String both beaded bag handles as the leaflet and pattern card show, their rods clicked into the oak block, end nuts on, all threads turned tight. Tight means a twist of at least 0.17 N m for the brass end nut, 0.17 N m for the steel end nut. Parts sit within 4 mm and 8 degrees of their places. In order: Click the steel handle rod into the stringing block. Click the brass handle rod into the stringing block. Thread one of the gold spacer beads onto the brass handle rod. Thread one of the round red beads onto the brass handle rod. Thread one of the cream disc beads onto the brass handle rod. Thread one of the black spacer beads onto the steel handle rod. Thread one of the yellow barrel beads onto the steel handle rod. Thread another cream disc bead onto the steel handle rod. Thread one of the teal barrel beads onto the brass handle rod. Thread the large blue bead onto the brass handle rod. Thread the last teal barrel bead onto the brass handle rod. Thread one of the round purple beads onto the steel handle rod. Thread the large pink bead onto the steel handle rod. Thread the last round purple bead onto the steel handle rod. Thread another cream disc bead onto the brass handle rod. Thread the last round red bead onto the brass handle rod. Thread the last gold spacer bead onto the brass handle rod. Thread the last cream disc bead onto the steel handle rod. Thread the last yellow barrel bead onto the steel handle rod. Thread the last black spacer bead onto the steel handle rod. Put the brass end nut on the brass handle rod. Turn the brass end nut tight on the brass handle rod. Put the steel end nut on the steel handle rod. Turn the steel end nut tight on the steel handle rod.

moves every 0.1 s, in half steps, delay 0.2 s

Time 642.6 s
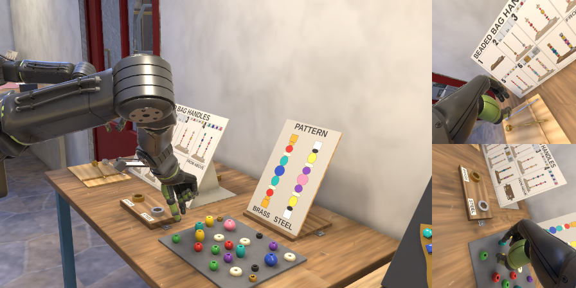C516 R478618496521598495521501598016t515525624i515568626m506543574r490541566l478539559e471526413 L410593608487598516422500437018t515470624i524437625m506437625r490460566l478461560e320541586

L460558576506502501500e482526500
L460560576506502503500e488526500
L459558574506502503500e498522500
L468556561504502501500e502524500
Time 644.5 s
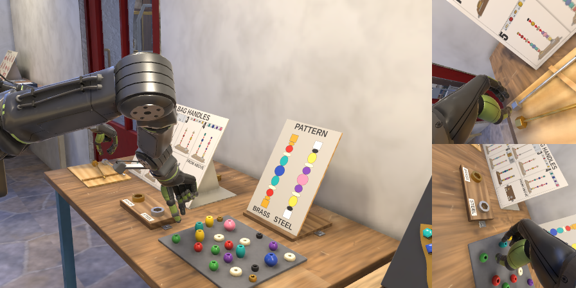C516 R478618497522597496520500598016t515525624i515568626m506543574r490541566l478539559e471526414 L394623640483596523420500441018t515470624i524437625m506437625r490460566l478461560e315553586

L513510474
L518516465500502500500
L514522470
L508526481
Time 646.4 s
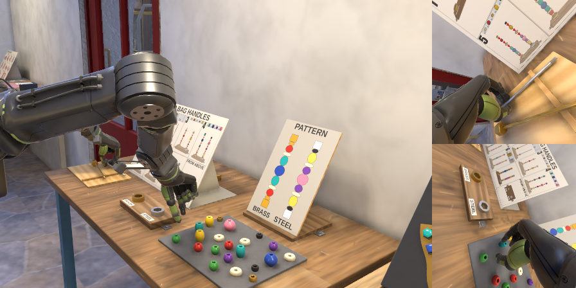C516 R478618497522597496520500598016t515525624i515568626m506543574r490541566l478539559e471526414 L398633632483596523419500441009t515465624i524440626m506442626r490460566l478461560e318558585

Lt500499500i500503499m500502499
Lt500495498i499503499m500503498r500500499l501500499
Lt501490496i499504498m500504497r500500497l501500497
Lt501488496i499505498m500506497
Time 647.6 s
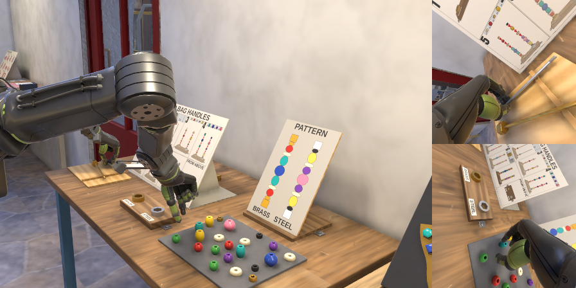C516 R478618497522597496520500598016t515525624i515568626m506543574r490541566l478539559e471526414 L398630632483596523419500441001t515462624i524446626m507447625r491460559l479460553e317555586

L529464462487498490500t501490497i499505499m499505498r499499499l500499499
L543468446480496485500t501489497r499499499l500499499
L552472435476496483500i498506498
L555474430475496481500r500499499l500499499
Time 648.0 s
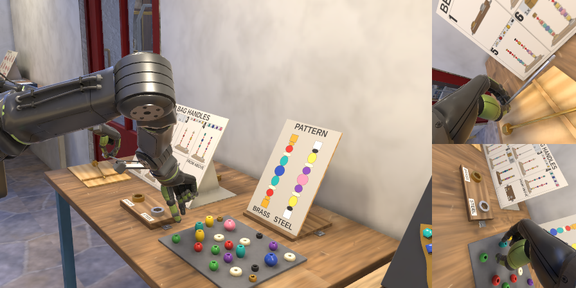C516 R478618497522597496520500598016t515525624i515568626m506543574r490541566l478539559e471526414 L401622628487598518420500441001t515462624i524446626m506447625r490459558l479459552e317553586

L557474428475498479500r500499499e522498501
L557474428473498479500e518496500
L555474430473496479500e518500500
L553478426475496479500
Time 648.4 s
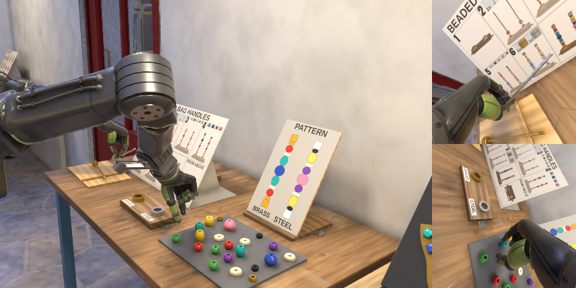C516 R478618497522597496520500598016t515525624i515568626m506543574r490541566l478539559e471525414 L416616610503600497421500438000t515462624i524447626m506448625r490458556l478458551e321553586

L546482421475496479500
L540488418475496479500
L535494415475498479500
L533496411475498479500
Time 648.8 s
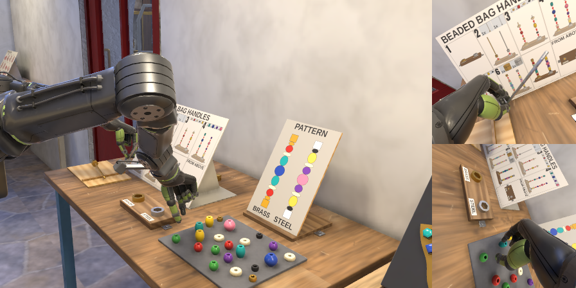C516 R478618497522597496520500598016t515525624i515568626m506543574r490541566l478539559e471526414 L427613595517597480423500436000t515461624i524446626m506448625r490458556l478458551e323554586

L529498411475496479500e510524497
L529500411475496477500
L530500409475496477500
L530500409475496477500
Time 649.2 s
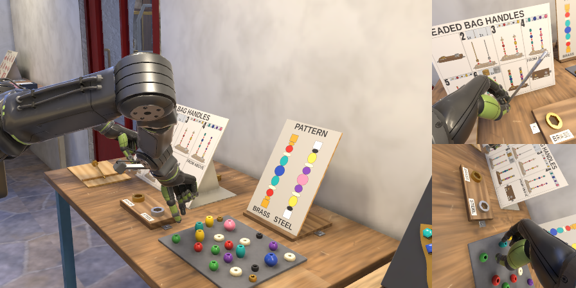C516 R478618497522597496520500598016t515525624i515568626m506543574r490541566l478539559e471526414 L435612576532587463425500434000t515461624i524447626m506448625r490458556l478458551e325559585

L531500411477498477500t503489496r500499500
L530500409477498477500
L531500411477496479500
L531502413477496479500e526576464
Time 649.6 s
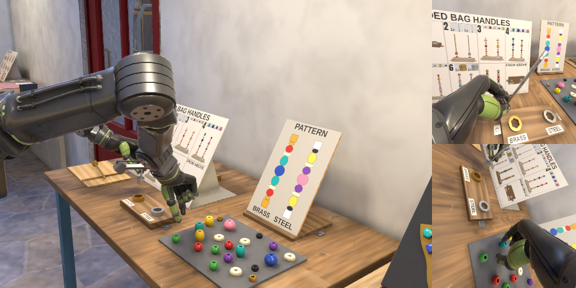C516 R478618497522597496520500598016t515525624i515568626m506543574r490541566l478539559e471526414 L443612555547572449427500432000t515461624i524447626m506448625r490457556l478458551e328571583

L528504422482496482500e525570460
L526508436486498486500e525558462
L519508457
L511506478
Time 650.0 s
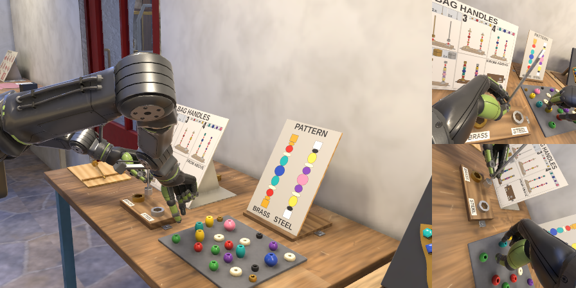C516 R478618497522597496520500598016t515525624i515568626m506543574r490541566l478539559e471526414 L451612534559553440429500430000t515461624i524446626m506448625r490457556l478458551e335590573

L503500492
L498500498
hold
hold
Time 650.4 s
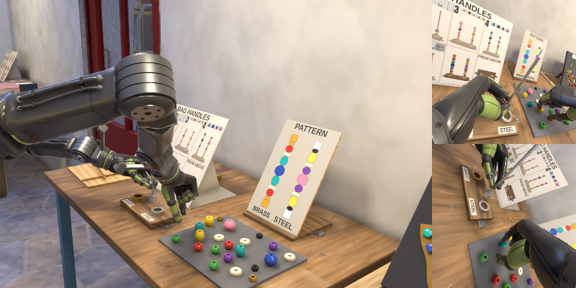C516 R479618497522597496520500598016t515525624i515568626m506543574r490541566l478539559e471526414 L454613530561551439429500429000t515461624i524446626m506448625r490457556l478458551e337592571

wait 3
L496498503
hold
Li498507497m500503498
hold
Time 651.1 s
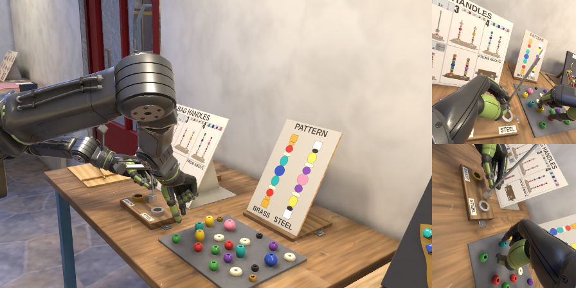C516 R478618497522597496520500598016t515525624i515568626m506543574r490541566l478539559e471526414 L454614530561551439429500429000t515461624i524446626m506448625r490457556l478458551e337592571

hold
hold
hold
hold
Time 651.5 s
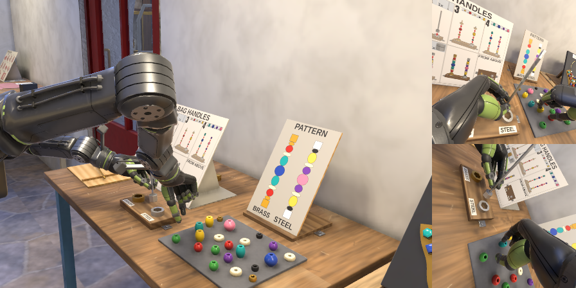C516 R478618497522597496520500598016t515525624i515568626m506543574r490541566l478539559e471526414 L454614530561551439429500429000t515461624i523446625m506447625r490457556l478458551e336592571

L499498496
L503498490500500502500
L508498483503498504500
L513498478503498506500
L513500478503498506500
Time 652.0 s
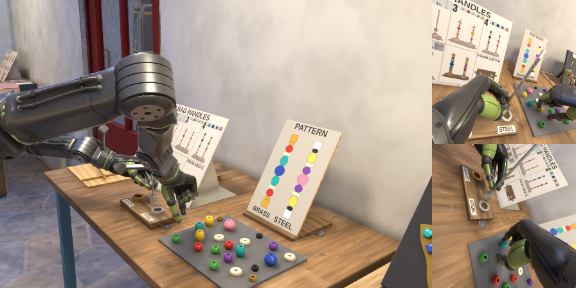C516 R478618497522597496520500598016t515525624i515568626m506543574r490541566l478539559e471526414 L455614528560553440430499429000t515461624i523446625m506447625r490457556l478458551e339593570

L512504480503500506500
L506508487501500504500
L499510496
L498512500
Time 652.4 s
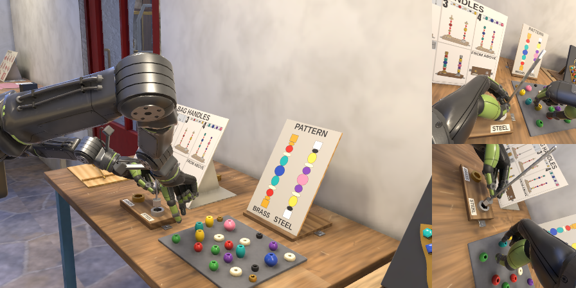C516 R479618497522597496520500598016t515525624i515568626m506543574r490541566l478539559e471526414 L458615524558556441430497429000t515461624i523446625m506447625r490457556l478458551e343593569

L498510500
L498508498t502490496m500503499
L496504501
hold
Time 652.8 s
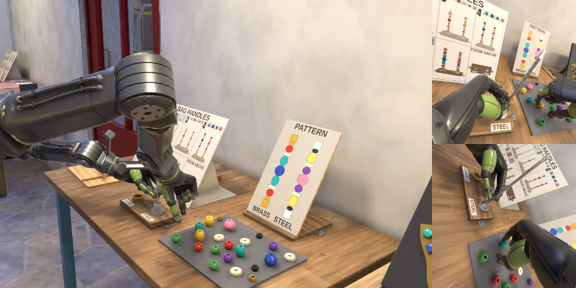C516 R478618497522597496520500598016t515525624i515568626m506543574r490541566l478539559e471526414 L458618524558556441430497429000t515461624i523446625m506447625r490457556l478458551e343595567

L498498500
hold
hold
L498502500
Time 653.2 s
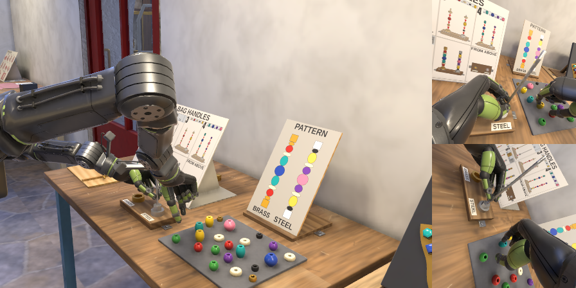C516 R478618497522597496520500598016t515525624i515568626m506543574r490541566l478539559e471526414 L458619524558556441430497429000t515461623i523446625m506448625r490457556l478458551e343595567

L496508501
L496514501
L498520500e499504496
L498522498
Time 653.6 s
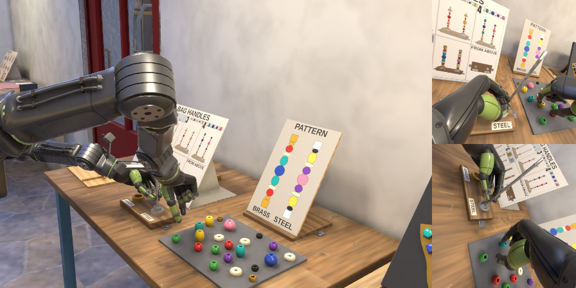C516 R478618497522597496520500598016t515525624i515568626m506543574r490541566l478539559e471526414 L458620524558556441430497429000t515461623i523446625m506447625r490457556l478458551e343596567

L496528501
L496530501t499490497
L498526500
hold
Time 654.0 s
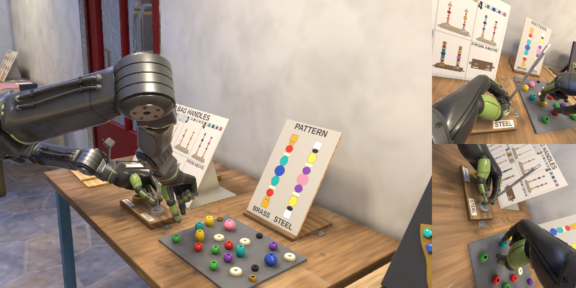C516 R478618497522597496520500598016t515525624i515568626m506543574r490541566l478539559e471526414 L458623524559555441430498429000t518461623i523446626m506447625r490457556l478458551e342597566

Lt499490497i499506498m500505498
L498512498
L498502498
L498490498
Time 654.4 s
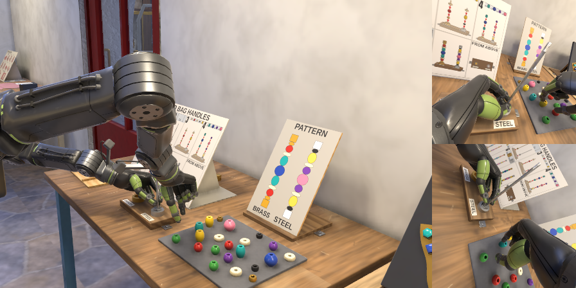C516 R478618497522597496520500598016t515525624i515568626m506543574r490541566l478539559e471526415 L458624524559555441430498429000t517461624i524446625m507448625r490457556l478458551e342598565

L498478498
L498472498
L498474498
L496482499t505490497
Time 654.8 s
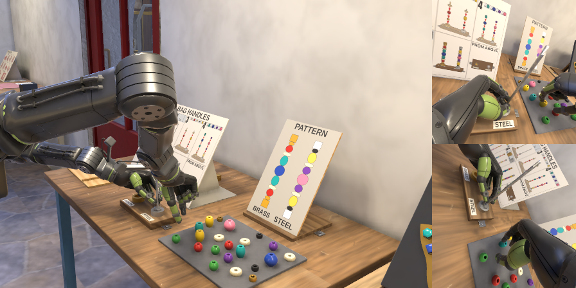C516 R479618497522597496520500598016t515525624i515568626m506543574r490541566l478539559e471526415 L458622524558556441430497428000t514461624i524446625m507448625r490457556l478458551e343597566

L497488496
Lt507491497i499507497
hold
R496498499 Lt506493498i499505498m499504498
R486498500500502502500 L498490498t502498499i499502499m500501499
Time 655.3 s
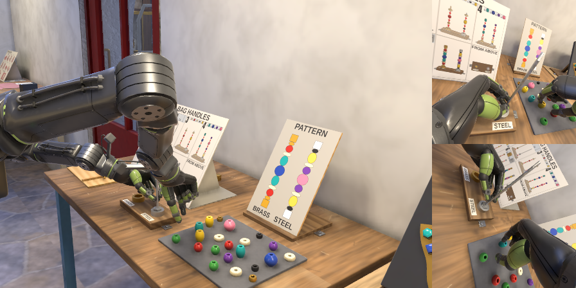C516 R479618497522597496520500598016t515525624i515568626m506543574r490541566l478539559e471526414 L458620524558556441430497428000t513460623i524446625m507448625r490457556l478458551e343596567

R472496502501506506500 Lt500501500i499499500m500499500
R452496506503510510500e502498514 L498490498t500503500i500497500m500497500
R437498508504512512500e503498520 Lt500505500i500495500m500494500
R427498510504514514500e502496528 L493498505t501513501i501487500m500485500r500502503l500502504
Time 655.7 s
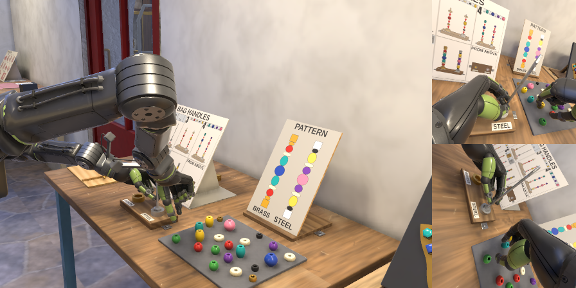C516 R474618497519598496523500597016t515525624i515568626m506543574r490541566l478539559e471526414 L458619524558556441430497429001t512462623i524445626m507447625r490457556l478458551e343596567

R422498508504516516500e504500528 L485500512t502509501i500490500r500503504l500501503
R423498510504514516500e505510526 L477496521i500494500m500493500r500502507l501502506
R429498509504514514500e504508528 L469492528l501501503e471480522
R448498505503510510500e502498528 L465490539503500504500m500501500r500500504l500500503
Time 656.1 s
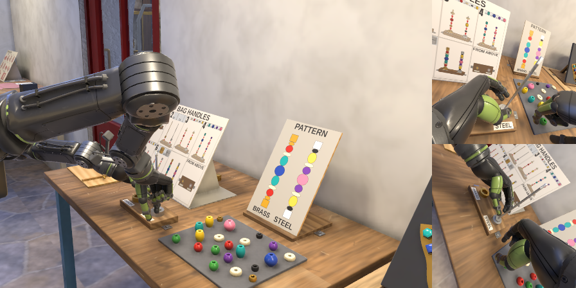C516 R458618499508600498534500594016t515525624i515568626m506543574r490541566l478539559e471526419 L456618526558556441430497429024t514472624i524434625m507433625r490459560l478460554e342595568

R466498502503506508500e499494520 L460488548507502505500r500500502l500500502
R484498500 L454492563511506511500t501500500r500500502
R494498501 L449494575516508516500
L447494586521508519500r500500501l500500501
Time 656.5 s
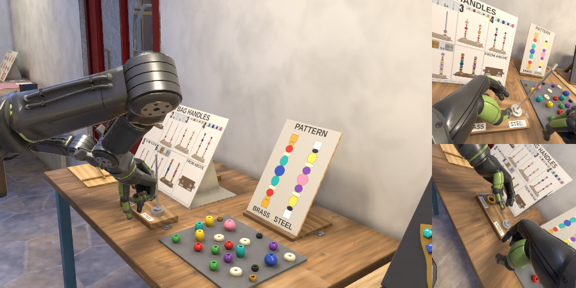C516 R448618500500600500540500592016t515525624i515568626m506543574r490541566l478539559e472526425 L448617535556560442429497429024t514472624i524433625m507433625r490460565l478460558e334589574

L445496588523508521500
L445496588523508521500e463420527
L445496588523508521500e466430519
L447496588525510521500e465448511
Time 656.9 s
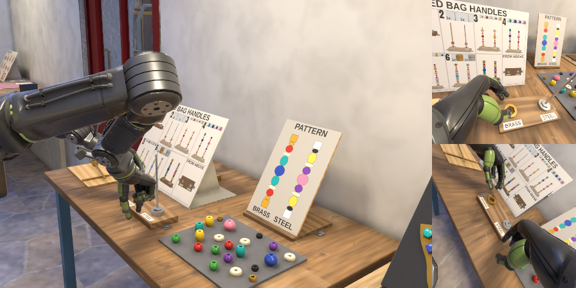C516 R448618501500600500540500592016t515525624i515568626m506543574r490541566l478539559e472526425 L436617555542576450426498433024t515472624i524433625m507433625r490460566l478461559e325573582

L445498586525510521500e471452508
L445498586525508519500
L445498586526508517500
L445498586527510519500
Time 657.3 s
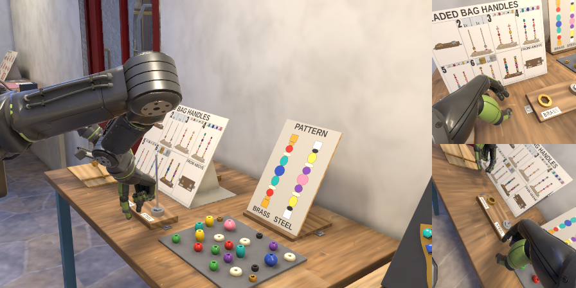C516 R448618501500600500540500592016t515525624i515568626m506543574r490541566l478539559e472526425 L423617575527589463422497438024t515472624i524433625m507433625r490460566l478461559e317560585

L447498586527510519500
R500498498 L447500584526510517500
L447500584526510517500e482484498
L445498584528508516500e484486498
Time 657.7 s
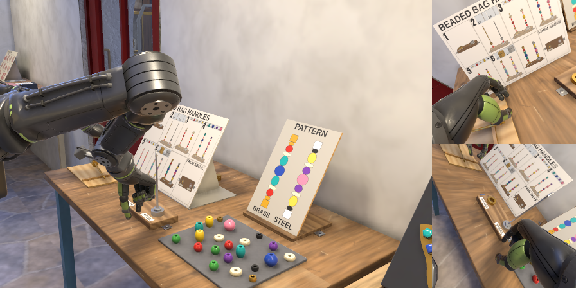C516 R448618501500600500540500592016t515525624i515568626m506543574r490541566l478539559e472526425 L411618595512597480417499444024t515472624i524433625m507433625r490460566l478461559e310555585

L445498584528508516500e484488498
L445500586528510514500
L447500584528510514500
L445500584528508514500
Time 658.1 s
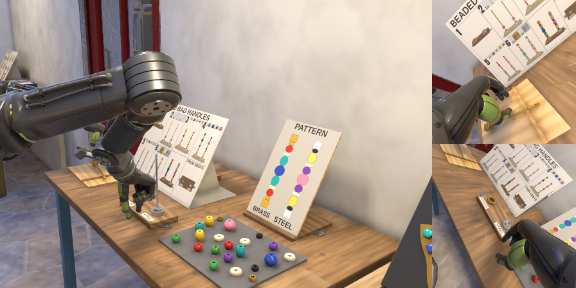C516 R448618501500600500540500592016t515525624i515568626m506543574r490541566l478539559e472526425 L398619615499600500414499449024t515472624i524433625m507433625r490460566l478461559e306552584

L448504580528508512500
L460512560524508511500
L472518536517506508500
L488518514
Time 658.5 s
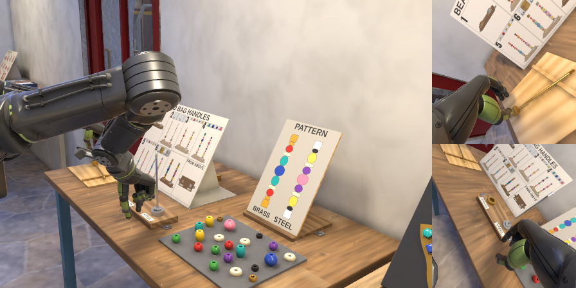C516 R448618501500600500540500592016t515525624i515568626m506543574r490541566l478539559e472526425 L386620634490597520410500455024t515472624i524433625m507433625r490460566l478461559e302552584

L498514498504500501500
L503508494
hold
hold
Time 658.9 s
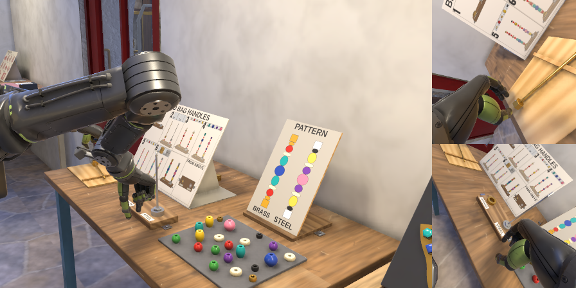C516 R448618501500600500540500592016t515525624i515568626m506543574r490541566l478539559e472526425 L384624637487596526410500457024t515472624i524433625m507433625r490460566l478461559e302554584

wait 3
L501496496
hold
hold
L500496498
hold
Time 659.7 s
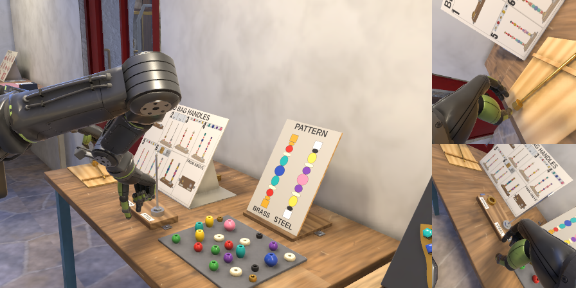C516 R448618501500600500540500592016t515525624i515568626m506543574r490541566l478539559e472526425 L384624637488596526410500457024t515472624i524433625m507433625r490460566l478461559e302554584

L499496496t500499500i500501500m500501500
L501500490t500495499i499503500m500502500r500500499l501500500
L504502481t500497500i500503500m500503500r500500501l501500501
L506508469t500496499i500502499r500500499l501500500e500496500
L509514460500502500500t500502500i500501500m499500500r500500501
L510520466t500501500m500501500
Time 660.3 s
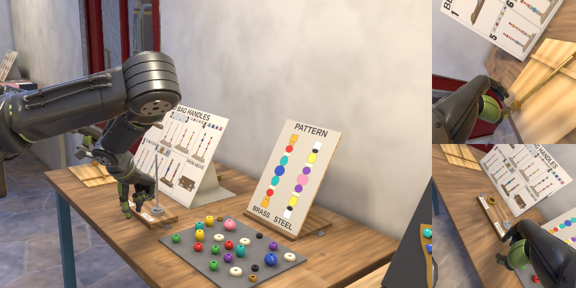C516 R448618501500600500540500592016t515525624i515568626m506543574r490541566l478539559e472526425 L385624635488596526410500457019t515469624i523436625m507435625r490460566l479461559e302554584

L505528477
L502526488
L501522494
L500516498
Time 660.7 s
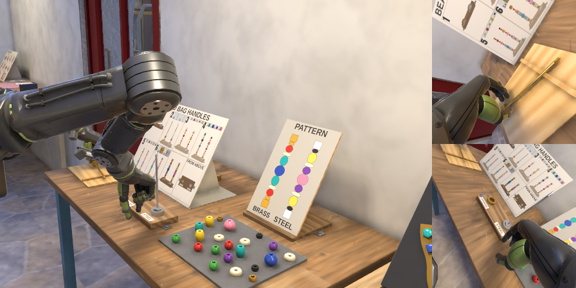C516 R448618501500600500540500592016t515525624i515568626m506543574r490541566l478539559e472526425 L386629628488596527409500458018t515470624i524437625m506437625r490460566l479461559e302555583

L500508498
hold
hold
L498502498t500496500i500504500m500505500
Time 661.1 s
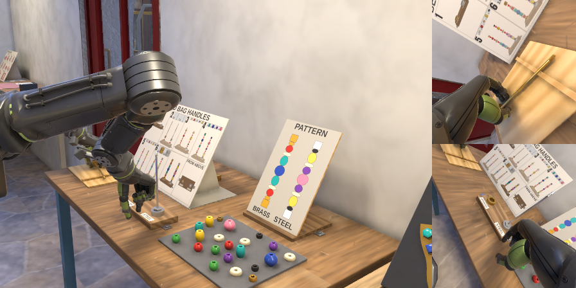C516 R448618501500600500540500592016t515525624i515568626m506543574r490541566l478539559e472526425 L387633628488596527409500458018t515470624i523438625m507437625r490460567l479461559e303557584

hold
Li500505500m500505500
Lt500497500i500506500m500505500
Lt500497500i500505500m500505500
Lt500497500i500506499m500505500
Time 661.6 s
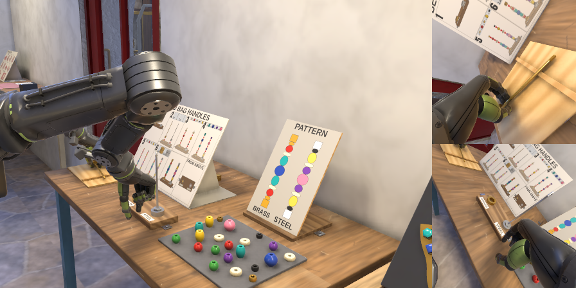C516 R448618501500600500540500592016t515525624i515568626m506543574r490541566l478539559e472526425 L387633628488596527409501458010t515466624i523440626m507442625r490460567l479461559e303557584

Lt500497501i500507500m500499500
Lt499500500i500504499m500501499
Lt500496499i500501499m499503499r500500499
Lt501491496i499502497m499505498r500500497l500500498
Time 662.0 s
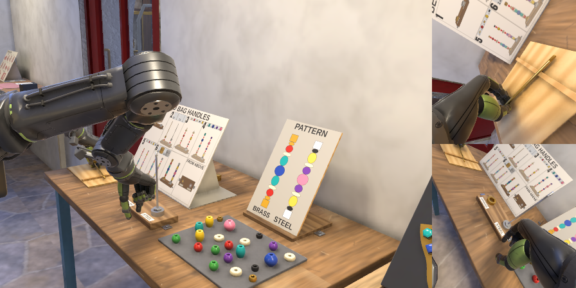C516 R448618501500600500540500592016t515525624i515568626m506543574r490541566l478539559e472526425 L387633628488596527409501458003t515464625i524446627m507445625r490460567l479461559e303557584

Lt502487495i499502498m499505498
Lt502488496m500504498r500500497l500500497
Lt501489497i499506498m500506498r500500497
Li499507498r500500497l501500498
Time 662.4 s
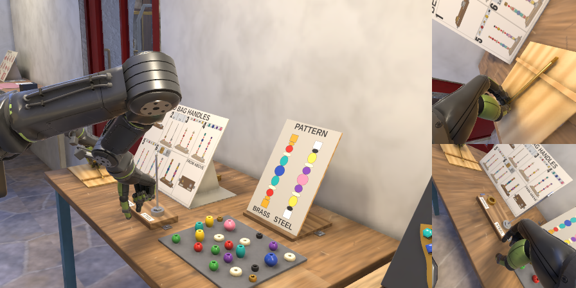C516 R448618501500600500540500592016t515525624i515568626m506543574r490541566l478539559e472526425 L387633628488596527409501458001t515463624i523446626m506447625r490460564l479460558e303557584

Lr500500497l501499498
hold
Lt501488496r500500497l500500498
L496500499
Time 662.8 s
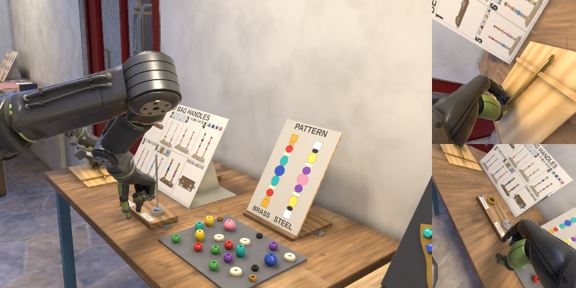C516 R448618501500600500540500592016t515525624i515568626m506543574r490541566l478539559e472526425 L387633628488596527409501458000t515463624i524447626m506448625r490460560l479460554e303557584

L496494497r500499498l500500498
L496484497
L500468498t501492497i499504498m500504498r499499499l500499499
L503460496498500498500r499499499
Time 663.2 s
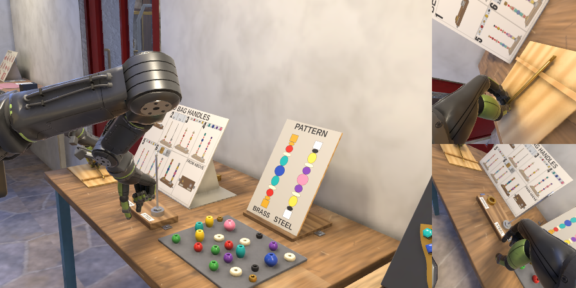C516 R448618501500600500540500592016t515525624i515568626m506543574r490541566l478539559e472526425 L386632628488596526409500458000t515463624i524447626m506448625r491460558l479460552e303557584

L506460487496498497500
L515464474489496493500t501491497i499505498r500499499l500499499
L529472458478494489500t501490497m499504498r500499499
L535480447472492488500t501488497i498506498
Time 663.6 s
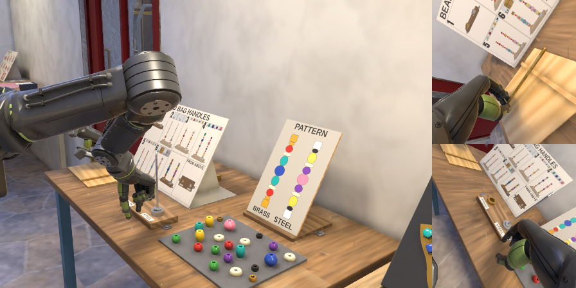C516 R448618501500600500540500592016t515525624i515568626m506543574r490541566l478539559e472526425 L388625626489597524410501457000t516463624i524447625m507449625r490459557l479459552e301555583

L540482440470492484500r500499499e515494504
L540486438469492482500m500505498
L540484436469492482500i499507497
L540486434467490482500
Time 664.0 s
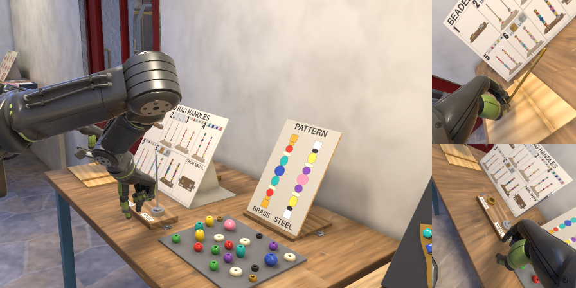C516 R448618501500600500540500592016t515525624i515568626m506543574r490541566l478539559e472526425 L396621614499600502413501452000t515462624i523446626m506449625r490457556l478458551e303553584

L542486436469490482500
L540486438471492480500
L540486438471492480500
L538488436469492480500
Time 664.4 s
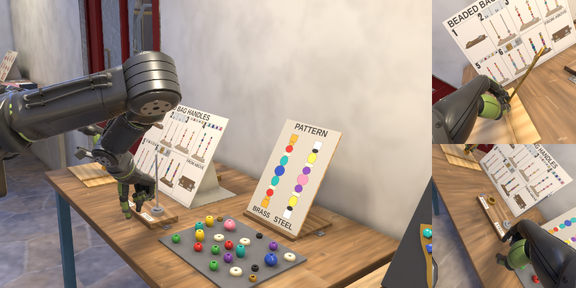C516 R448618501500600500540500592016t515525624i515568626m506543574r490541566l478539559e472526425 L406619599514597479416500445000t515462624i524447625m507449625r490457556l478458551e305555584

L540488436471492478500e510512501
L540488434471490478500e510510501
L540488436471490478500
L540490434473492477500
